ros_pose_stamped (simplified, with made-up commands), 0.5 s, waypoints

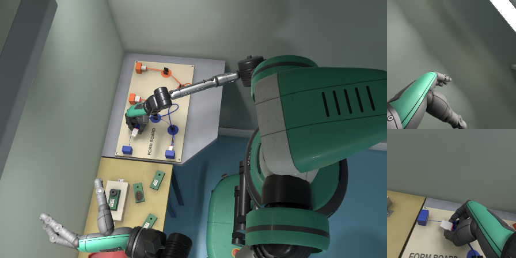R 522 -216 55, 9 35 -93, 95 -30 -2, 8, tips 16 30 125, 15 62 126, 7 45 63, -10 43 55, -22 42 51. L 461 217 702, 65 -76 2, -76 -65 0, 96, tips 15 12 123, 21 -106 124, 4 -106 125, -13 -107 122, -28 -104 102. Base. Camera 181 371 1440, 8 -40 -91, -99 -9 -4
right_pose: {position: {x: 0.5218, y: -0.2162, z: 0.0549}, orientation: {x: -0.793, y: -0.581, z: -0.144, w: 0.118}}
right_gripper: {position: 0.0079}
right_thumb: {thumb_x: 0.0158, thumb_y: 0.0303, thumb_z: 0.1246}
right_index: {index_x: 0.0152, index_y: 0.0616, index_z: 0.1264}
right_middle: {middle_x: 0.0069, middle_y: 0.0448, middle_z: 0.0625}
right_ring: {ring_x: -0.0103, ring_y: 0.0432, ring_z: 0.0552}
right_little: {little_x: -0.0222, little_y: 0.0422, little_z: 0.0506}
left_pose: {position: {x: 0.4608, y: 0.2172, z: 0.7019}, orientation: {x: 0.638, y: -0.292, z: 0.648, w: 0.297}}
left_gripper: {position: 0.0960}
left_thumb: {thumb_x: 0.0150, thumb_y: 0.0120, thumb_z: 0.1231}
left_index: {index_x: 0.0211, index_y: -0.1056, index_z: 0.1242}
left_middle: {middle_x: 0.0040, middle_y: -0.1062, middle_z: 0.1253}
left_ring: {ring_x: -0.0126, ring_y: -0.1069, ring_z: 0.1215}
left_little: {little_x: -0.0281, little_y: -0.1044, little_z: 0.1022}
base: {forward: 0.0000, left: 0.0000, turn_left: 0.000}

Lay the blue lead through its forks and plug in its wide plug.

right_pose: {position: {x: 0.5451, y: -0.2260, z: 0.0584}, orientation: {x: -0.725, y: -0.662, z: -0.132, w: 0.133}}
right_gripper: {position: 0.0000}
right_thumb: {thumb_x: 0.0177, thumb_y: 0.0475, thumb_z: 0.1185}
right_index: {index_x: 0.0181, index_y: 0.0448, index_z: 0.1204}
right_middle: {middle_x: 0.0068, middle_y: 0.0447, middle_z: 0.0629}
right_ring: {ring_x: -0.0106, ring_y: 0.0437, ring_z: 0.0557}
right_little: {little_x: -0.0218, little_y: 0.0422, little_z: 0.0507}
left_pose: {position: {x: 0.4607, y: 0.2173, z: 0.7019}, orientation: {x: 0.637, y: -0.292, z: 0.648, w: 0.297}}
